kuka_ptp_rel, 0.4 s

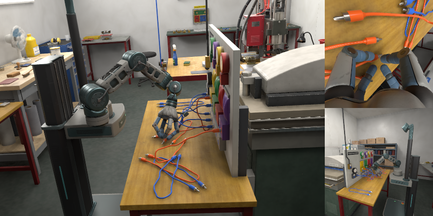R joints 78 -115 53 87 46 68 159, 400 -89 833, -27 -54 -80, -88 -20 43, 27, tips 0 -28 153, 18 0 150, 0 18 150, -20 0 151. Torso joints 580. Base. Camera 522 -1462 1522, -8 93 -36, 100 6 -7

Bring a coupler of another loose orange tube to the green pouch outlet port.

PTP_REL {A1 -8.47, A2 4.71, A3 2.51, A4 2.02, A5 7.03, A6 -1.00, A7 -5.58}
GRIP(46.9)
SET_thumb({thumb_x 0.0, thumb_y -20.2, thumb_z 12.3})
SET_index({index_x 36.4, index_y 0.0, index_z 21.1})
SET_middle({middle_x 0.0, middle_y 36.7, middle_z 21.5})
SET_ring({ring_x -34.8, ring_y 0.0, ring_z 20.9})
